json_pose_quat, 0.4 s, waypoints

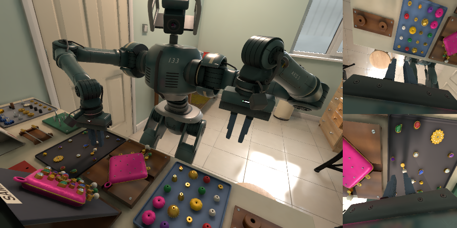R 439 -61 50, 0 0 -100, 37 -93 0, 20. L 333 384 211, -1 -1 -100, 7 -100 1, 20. Base. Camera 740 411 451, -78 -43 -46, -51 86 7
{"right": {"position": [0.439, -0.061, 0.050], "rotation": [0.001, -0.982, -0.186, -0.001], "gripper": 0.020}, "left": {"position": [0.333, 0.384, 0.211], "rotation": [0.006, 0.999, 0.033, -0.003], "gripper": 0.020}, "base": [0.000, 0.000, 0.000]}

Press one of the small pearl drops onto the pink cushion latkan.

{"right": {"position": [0.442, -0.075, 0.038], "rotation": [-0.001, -0.980, -0.201, -0.001]}, "left": {"position": [0.333, 0.384, 0.209], "rotation": [0.007, 0.999, 0.032, -0.004]}}
